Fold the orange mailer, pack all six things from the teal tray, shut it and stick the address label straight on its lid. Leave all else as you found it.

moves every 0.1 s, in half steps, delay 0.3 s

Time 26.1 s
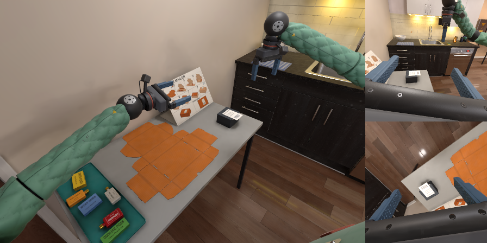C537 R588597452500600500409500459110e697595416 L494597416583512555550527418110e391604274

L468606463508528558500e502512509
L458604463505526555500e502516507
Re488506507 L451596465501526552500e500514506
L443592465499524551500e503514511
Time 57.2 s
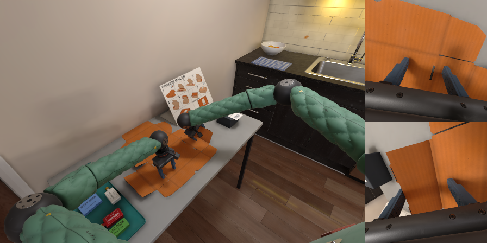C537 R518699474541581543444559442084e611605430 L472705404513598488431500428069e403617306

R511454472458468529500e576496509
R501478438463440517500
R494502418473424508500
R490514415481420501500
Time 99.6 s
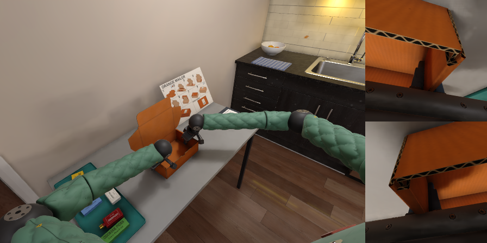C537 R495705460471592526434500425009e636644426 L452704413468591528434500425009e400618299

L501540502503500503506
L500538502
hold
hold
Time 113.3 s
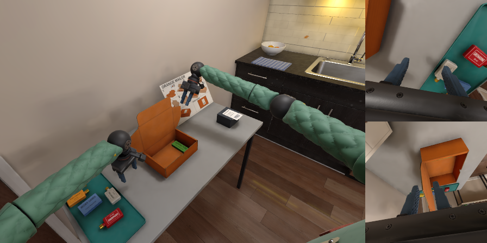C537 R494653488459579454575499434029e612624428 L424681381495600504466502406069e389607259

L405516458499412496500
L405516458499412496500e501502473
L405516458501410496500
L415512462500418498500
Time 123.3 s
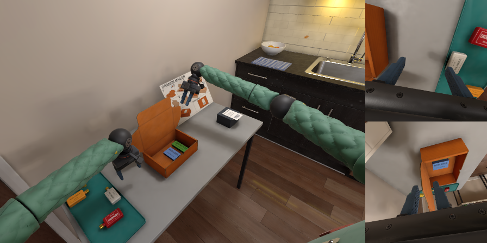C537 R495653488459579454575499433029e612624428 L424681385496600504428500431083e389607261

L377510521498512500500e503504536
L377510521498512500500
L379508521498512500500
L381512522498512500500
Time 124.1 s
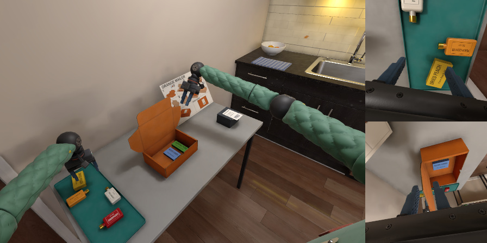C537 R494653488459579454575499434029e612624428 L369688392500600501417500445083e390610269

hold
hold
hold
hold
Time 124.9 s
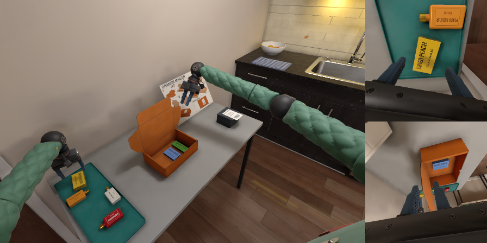C537 R494653488459579454575499434029e612624428 L357689395500600500415500448083e391611273

hold
hold
L502538499
L504576499502502500500e510536535
L505576497e510534533
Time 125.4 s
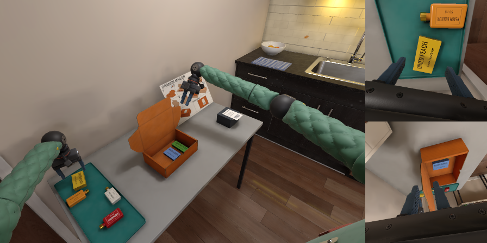C537 R494653488459579454575499434029e612624428 L357689395500600500415500448083e391611274

L502552499
L502522499
hold
hold
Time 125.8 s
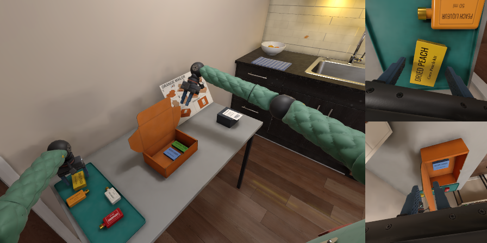C537 R494653488460579454575499434029e612624428 L357703395500600500414500449083e392615275

L502494499500500500460
L500496498500500500460
L500498498500500500460
L502496499500500502460
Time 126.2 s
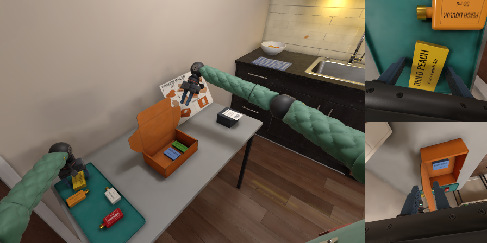C537 R495653488459579454575499434029e612624428 L357705395500600500414500449083e392617276

L504494499500500502460
L504494499500500500490
L502494499500500500490
L502496499500500500490
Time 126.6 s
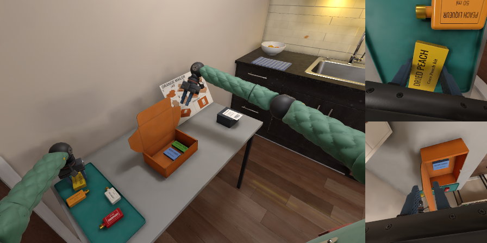C537 R494653488460579454575499434029e612624428 L357706395500600500414500449053e392617276

L502496499
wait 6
L503492497
hold
hold
hold
L505442497
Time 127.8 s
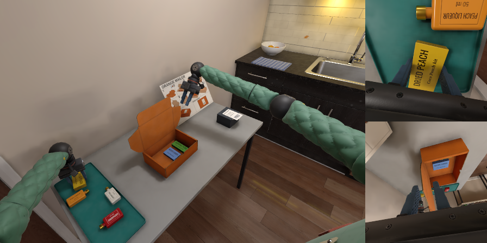C537 R494653488460579454575499434029e612624428 L357705395500600500414500449053e392617276

L517396496500498500500
L554402489502494500500
L595432483502490500500
L619458478500488500500e497490481
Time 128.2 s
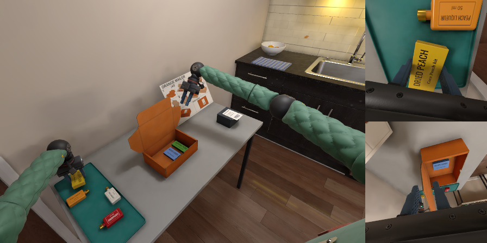C537 R494653488460579454575499434029e612624428 L357698395500600500414500449053e392615274

L625474480500488500500e498492491
L625480480500488500500e499496496
L628480476500488500500e500502494
L628478476500488500500e500500500
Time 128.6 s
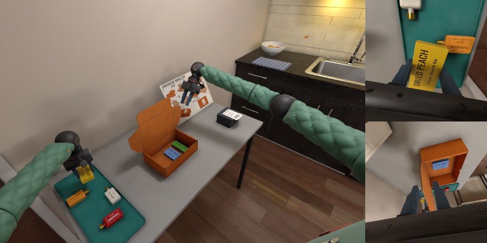C537 R495653488459579454575500434029e612624428 L381685390498600502419500441053e389608263

L627480478500488500500e500500506
L631480486500488498500e502504523
L630482498500488498500e504500542
L624488525500490500500
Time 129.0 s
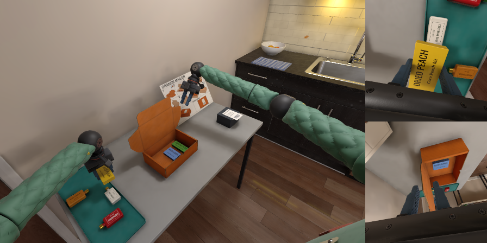C537 R494653488460579454575499434029e612624428 L408681385497600502425499434053e389607259

L617492552500492500500
L604496578499494498500
L587500588
L585502598499498498500e538510635
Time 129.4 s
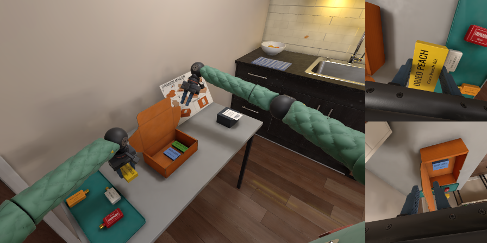C537 R495653488459579454575499434029e611624428 L434678390497600502430500429053e390607271

L581502597
L579500596500498498500
L576500593
L549498558
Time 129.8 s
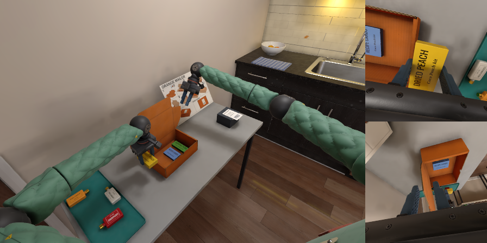C537 R494653488460579454575499434029e611624428 L450680407499600500431499427053e395608290

L518498519
L500496498
hold
hold
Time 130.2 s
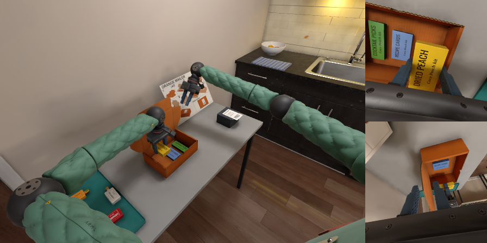C537 R494653488459579454575499434029e612624428 L463680423499600500432500427053e404609310

hold
L502500500
L502500500
hold
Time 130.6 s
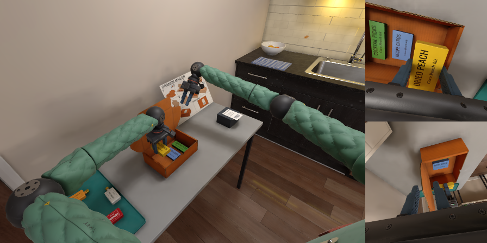C537 R495653488459579454575499433029e612624428 L463680423500600501432500427053e404610310

hold
hold
hold
L502540499
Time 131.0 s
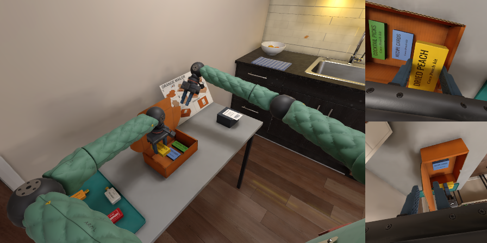C537 R494653488459579454575499434029e612624428 L463681423500600501432500427053e404610310

L504582499
L502594499500498500500e516546520
L502578499
L503562497500500500500
L503548497500500500511
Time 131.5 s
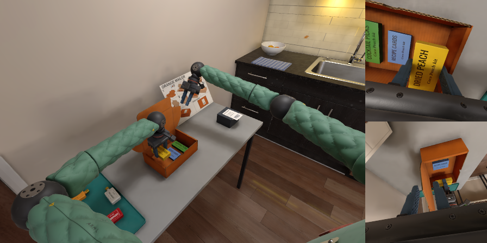C537 R495653488459579454575499434029e612624428 L463693423500600500432500427053e405616312

L502520499
hold
L502496499
hold
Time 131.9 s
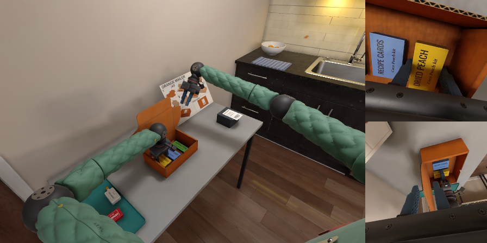C537 R494653488460579454575499434029e612624428 L463706423500600500433500426063e406621312

hold
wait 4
L507440496
L509386490
L501368480502496500500
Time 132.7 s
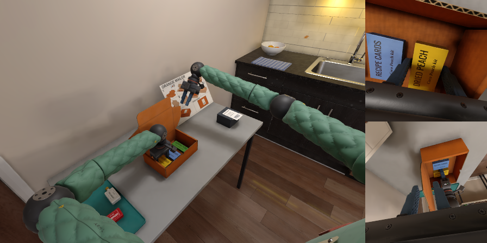C537 R494653488459579454575499434029e612624428 L463706423500600500433500426064e406621312

L488390464501488502505
L460432438503476503500e474472448
Re468494494 L432476411503464503504e462488412
L421500396503454503500e462502396
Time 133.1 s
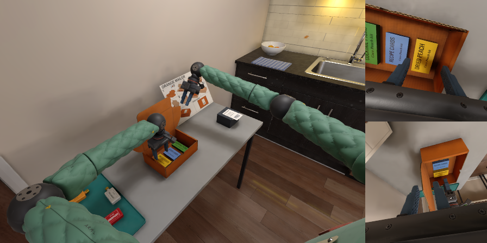C537 R495653488459579454575500434029e612624428 L462682418499600502436501423069e402611306

L420504391503448503500e466506388
L430510392502444500500e474506397
L437510391500438500500
L439512388499434498500
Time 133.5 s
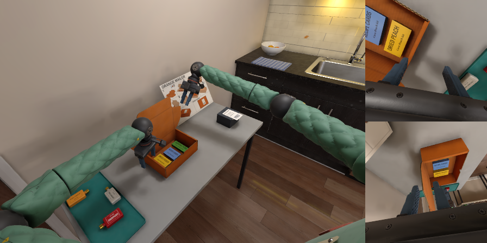C537 R494653488460579454575499434029e612623428 L445680397496600504464502407073e393608281

L438516385499430496500
L438520384499430496500
L442518386497430495500
L440518386497428495500
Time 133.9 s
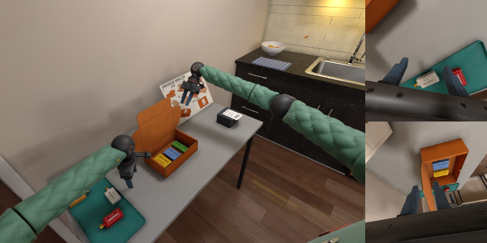C537 R495653488459579454575499434029e612623429 L431684373496600502513503401073e389609254

L446516396499434496500e510492402
L467508434499460498500
L491498479
hold
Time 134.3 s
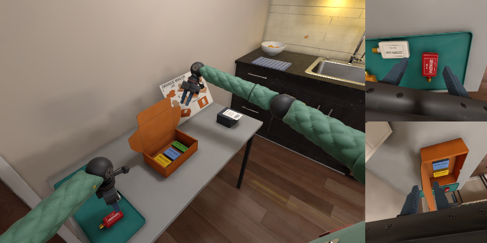C537 R494653488459579454575499434029e612623428 L417688349500600500561500421073e390608227

L503498503500500500500
hold
L503504497
L502538499500498502500
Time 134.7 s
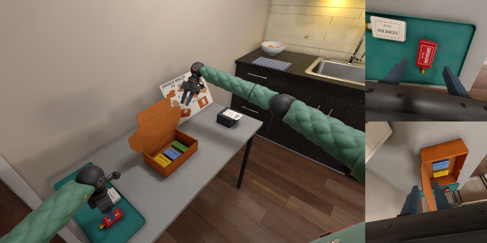C537 R494653488459579454575499434029e611623428 L415689347500600500566500425073e390608225

L501576502500496502500
L501578502
L502558500502498500500
L502526499
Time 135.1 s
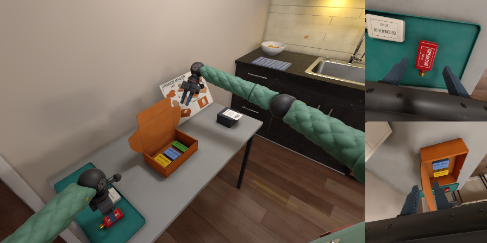C537 R495653487459579454575500434029e612623428 L416695346500600500567500425073e390609225

hold
hold
L502496499500500500460
L502498500500500500460
